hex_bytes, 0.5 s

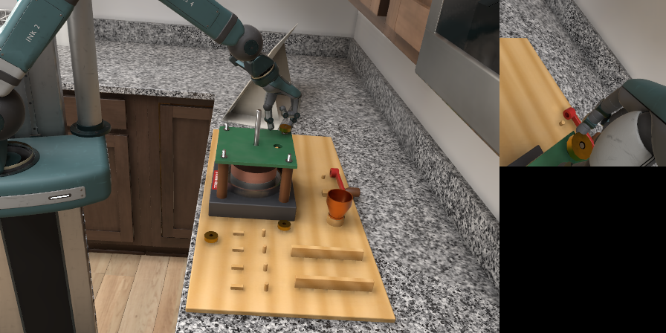R 111 464 1056, 1 100 0, 93 -1 36, 22, tips 16 23 125, 16 75 126, 7 44 74. Base. Camera 1556, 4 49 87, 100 -8 0

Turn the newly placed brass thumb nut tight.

6F079F7FA7F87FD86BCB980080080080580C8088008008008038007FA
